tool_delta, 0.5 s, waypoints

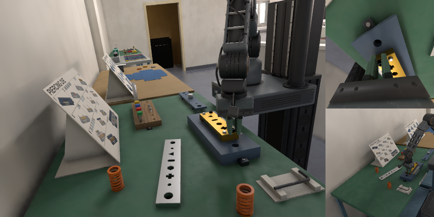R 182 296 568, 0 100 0, -99 0 13, 12. Base. Camera 371, -4 34 94, 99 11 0

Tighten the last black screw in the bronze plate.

R499500500500500500515 B500500500
